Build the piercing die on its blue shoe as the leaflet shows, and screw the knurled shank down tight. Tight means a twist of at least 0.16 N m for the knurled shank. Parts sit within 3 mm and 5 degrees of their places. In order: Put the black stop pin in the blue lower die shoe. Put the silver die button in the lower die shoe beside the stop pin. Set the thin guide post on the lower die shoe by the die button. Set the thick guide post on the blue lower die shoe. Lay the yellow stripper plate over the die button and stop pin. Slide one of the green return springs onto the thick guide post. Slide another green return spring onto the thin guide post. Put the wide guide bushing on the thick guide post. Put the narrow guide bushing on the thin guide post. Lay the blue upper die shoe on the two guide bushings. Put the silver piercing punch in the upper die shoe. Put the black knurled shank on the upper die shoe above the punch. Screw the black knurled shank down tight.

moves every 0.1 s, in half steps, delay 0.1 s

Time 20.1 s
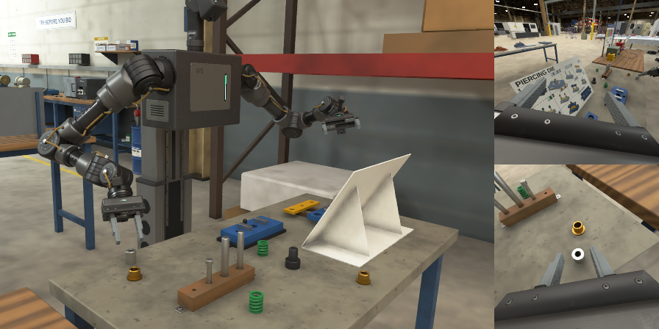C512 R422608519535564431411499454050e341560602 L587542640487516402404522516110e555551751

hold
hold
hold
R502508496500500498500
R504516492
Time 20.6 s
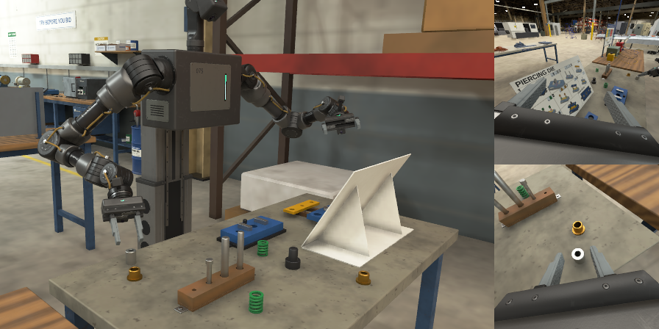C512 R422608518534564431411499454050e341561602 L587542640487516402404522516110e555551751

R507524486500500496500
R507524484500500498488
R505520486
R504512492
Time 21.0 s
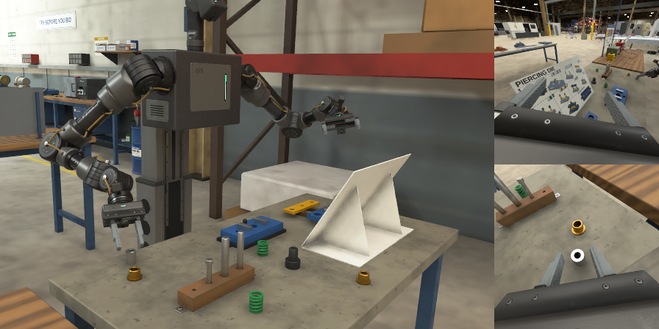C512 R423611517536563431411500455050e343563601 L587542640487516402404522516110e555551751

hold
R502502500
hold
R500500500500500500478
hold
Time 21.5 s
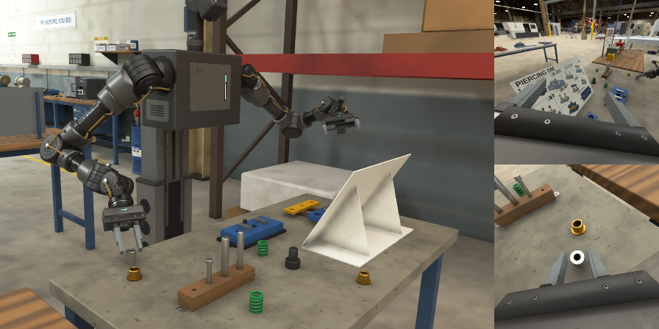C512 R423614515536563431411500454038e344564600 L587542640487516402404522516110e555551751

hold
hold
R500490500
R502472502
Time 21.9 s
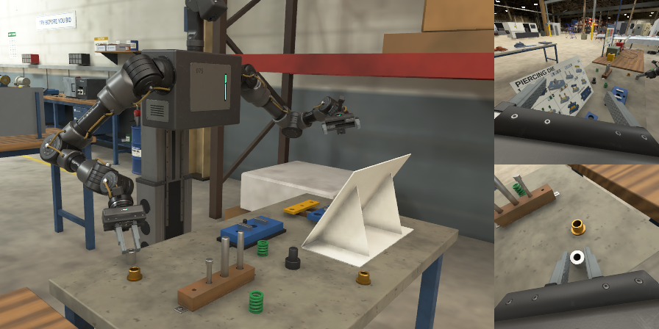C512 R423614515536563431411500454027e344564600 L587542640487516402404522516110e555551751

R517450511498496500500
R541436526498488500500
R570436544500478500500
R593448559500472500500
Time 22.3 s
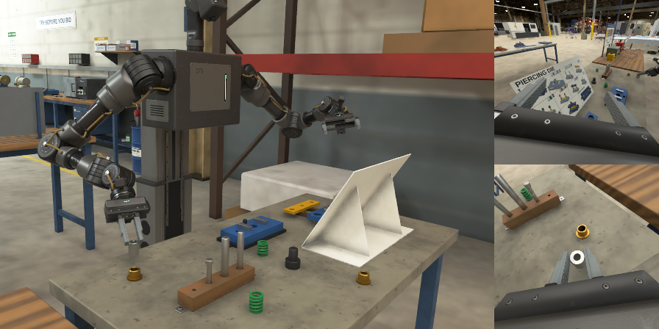C512 R426606517537563432412500452027e342562599 L587542639487516402404522516110e555551751

R606464567500466498500
R610478570500462498500
R608484573500458500500
R608490575500456500500
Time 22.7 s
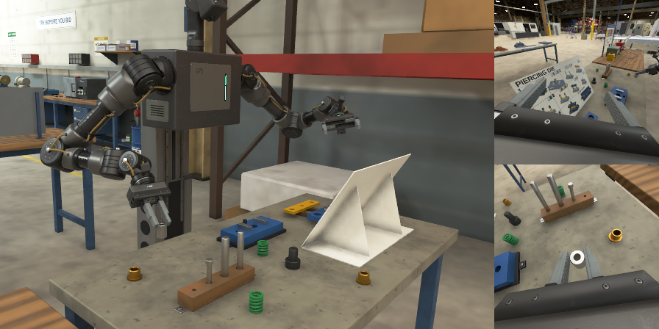C512 R442599527548563439422500438027e347566595 L587542640487516402404522516110e555551751

R604494573500456500500
R602498571500456500500e536514412
R602498571500454500500e545512400
R602500571502454500500e557512393
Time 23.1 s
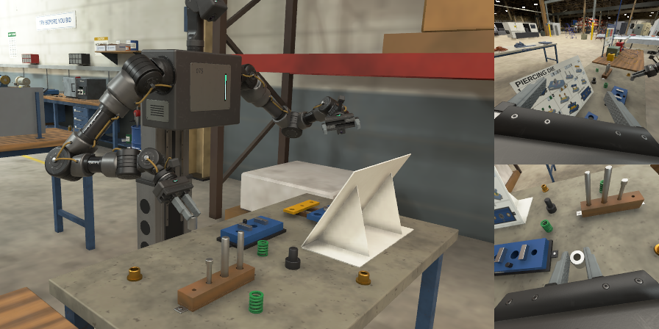C512 R462597541563563454442500419027e354572585 L587542640487516402404522516110e555551751

R604500573502456500500e573516396
R606500577502456500500
R608500579500458500500
R608500577500462500500
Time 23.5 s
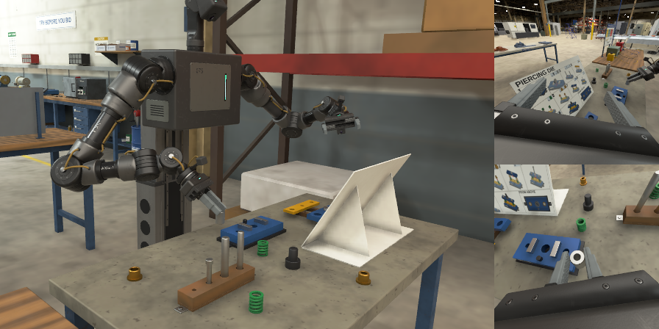C512 R484597556574563477470500405027e368575567 L587542640487516402404522516110e555551751

R600506571502468500500
R585518562502476500500
R562528545502482500500
R531532526
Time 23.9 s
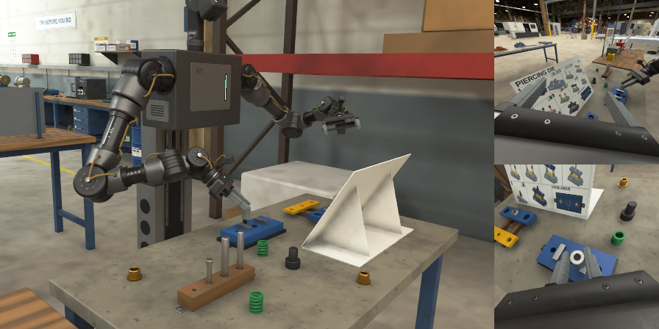C512 R503598569578563493491500400027e388580558 L587542639487516402404522516110e555551751

R510524507
R500516502
hold
hold
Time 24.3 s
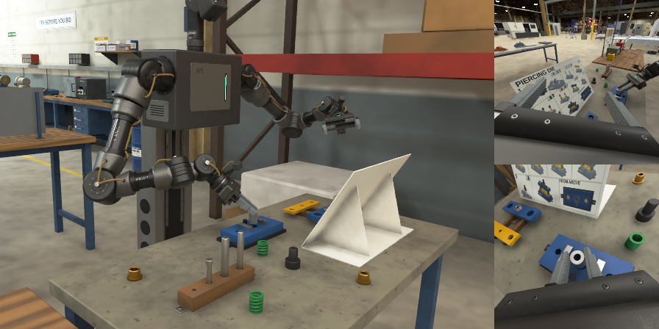C512 R507603572578563496495500400027e391583563 L587542640487516402404522516110e555551751

hold
hold
hold
hold
R500504500
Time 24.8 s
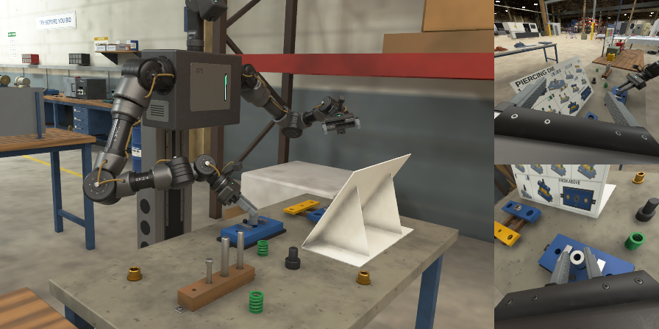C512 R507603572578563496495500400027e391583563 L587542640487516402404522516110e555551751

R500508500
R500512500
R498510500
R498512500
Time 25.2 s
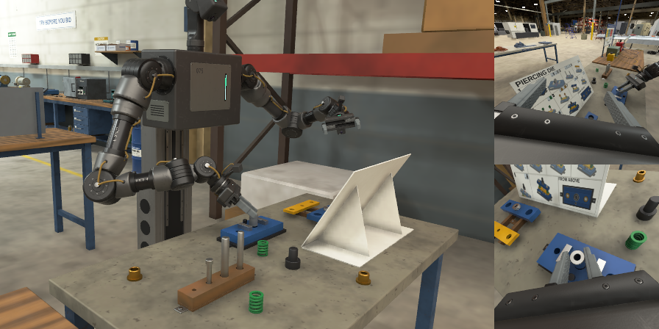C512 R508604572578563496495500400027e391584564 L587542640487516402404522516110e555551751

R500510500
R500512500
R500510500
R498512500
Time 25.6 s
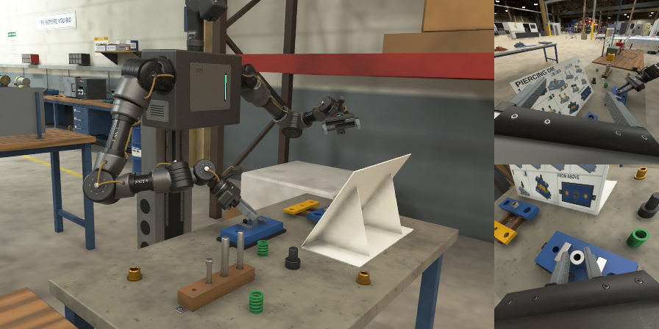C512 R508607572578563496495500400027e390584566 L587542640487516402404522516110e555551751

R500510500
R500512500
R500510500
R500510500
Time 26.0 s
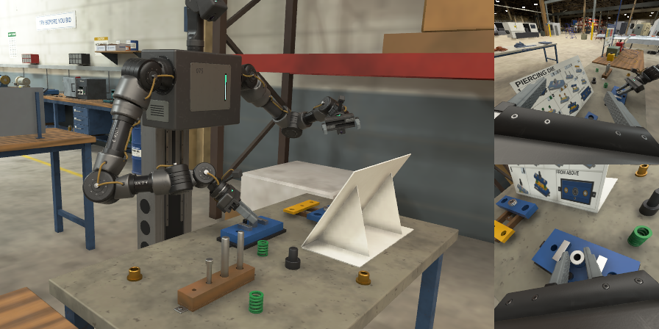C512 R508609572578563496495500400027e389585568 L587542640487516402404522516110e555551751

R500510500
R500512500
R498510500
R498506500
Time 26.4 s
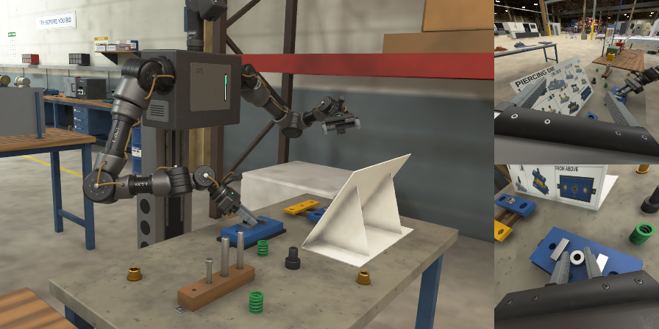C512 R508611572578563496495500400027e389585569 L587542640487516402404522516110e555551751

hold
R498504500500500500500
hold
hold
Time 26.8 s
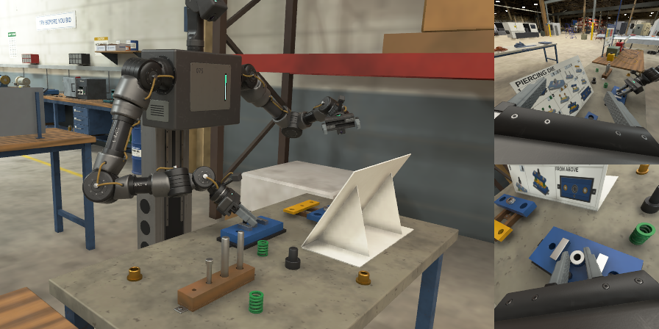C512 R508611572578562496495500400027e388585570 L587542640487516402404522516110e555551751

hold
R500500500500500500500
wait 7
R500500500500500500510
R500500500500500500509
hold
hold
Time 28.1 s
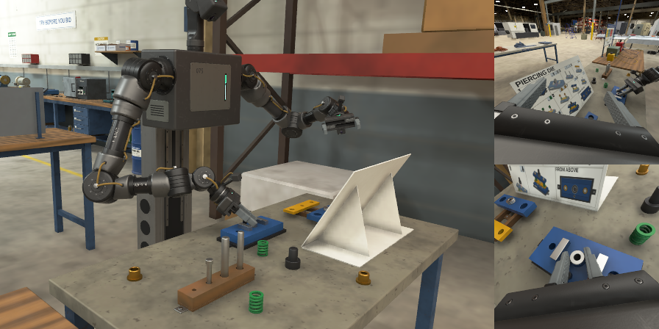C512 R508611572578562496495500400035e388585570 L587542640487516402404522516110e555551751

R498496500
R492484500500500502500
R484470495500502502500
R475456479500504500500
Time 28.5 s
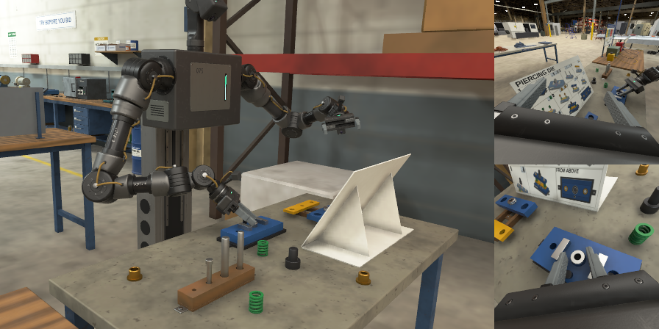C512 R507610573578562496495500400036e388585569 L587542640487516402404522516110e555551751

R470450456500508500500
R468452424500518500500
R469460397500526500500
R470468381500532498500
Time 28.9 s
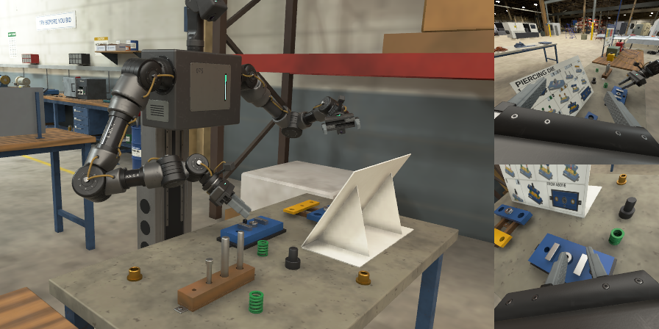C512 R502601565578562491489500401036e385580559 L587542640487516402404522516110e555551751

R470472375498536498500
R470474375498540500500
R468474376500542500500
R468472376500542498500
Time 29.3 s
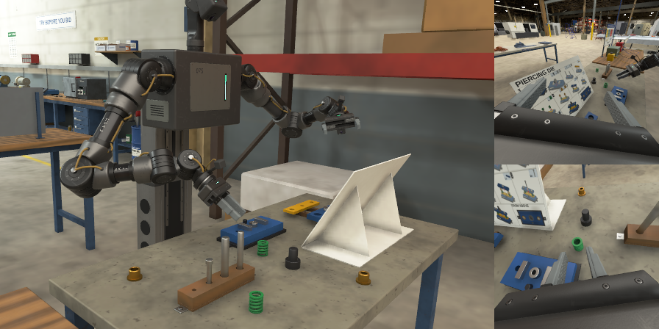C512 R495595540573562471464500407036e380573550 L587542640487516402404522516110e555551751

R468476376498540498500
R472480377498536500500
R480486381498532500500
R493496396498524500500
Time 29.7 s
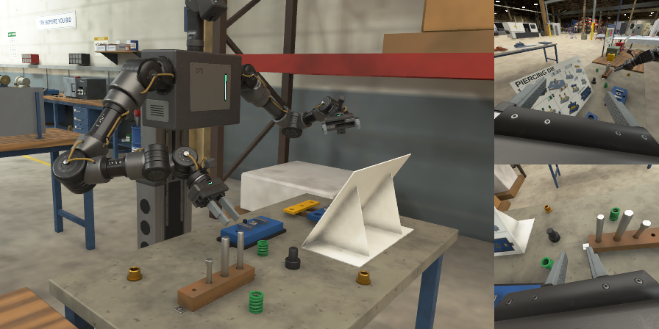C512 R490592519566561456444500417036e378567544 L587542640487516402404522516110e555551751

R504508416500516500500
R511512443500508500500
R512512467
R507510488
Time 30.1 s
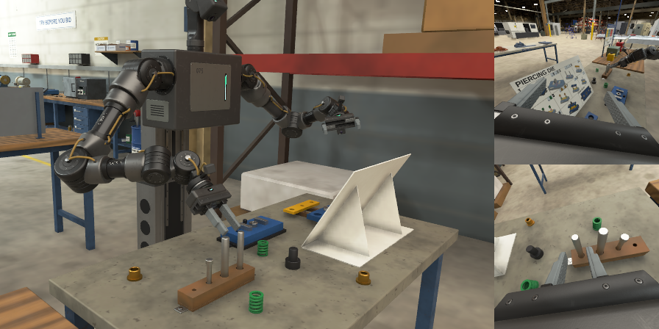C512 R491593502560561448434500424036e382565539 L587542639487516402404522516110e555551751

hold
hold
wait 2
R511510489e512514509
R523522481e525520511
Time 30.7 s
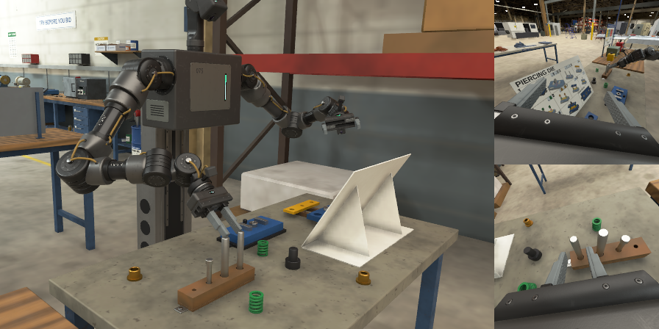C512 R491593501560561448434500425036e383566539 L587542640487516402404522516110e555551751

R533530472500500498500
R533530472500500498490
R525524479
R513514487
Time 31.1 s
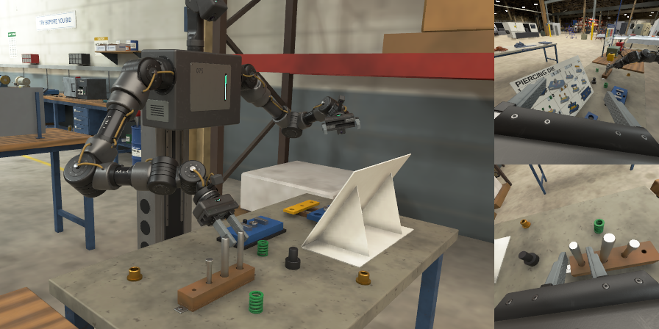C512 R496598496560561448435500424036e388569541 L587542640487516402404522516110e555551751

hold
hold
R500500500
R500500500500500500481
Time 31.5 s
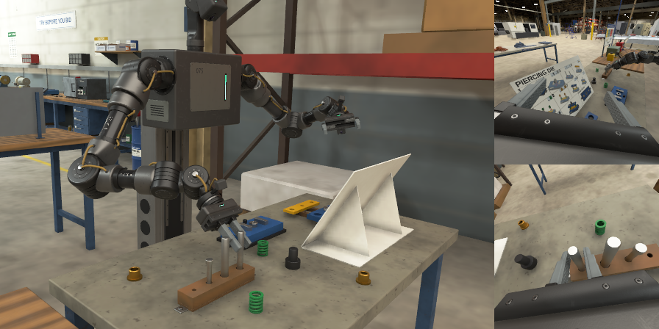C512 R498600495560560448435500424026e390570541 L587542640487516402404522516110e555551751

hold
hold
hold
R500490500
R500476500
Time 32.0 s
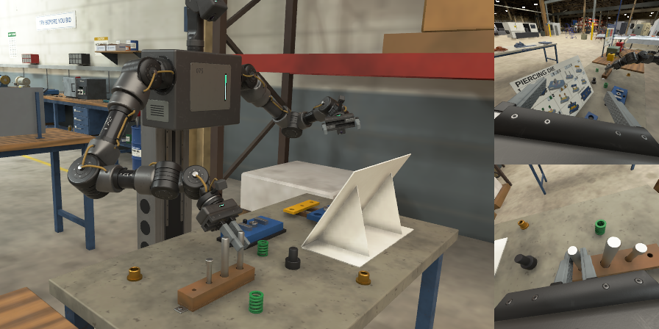C512 R498600495560560448435500424015e390570541 L587542640487516402404522516110e555551751

R500456500
R500442500
R503436512500498500500
R508440532500494500500
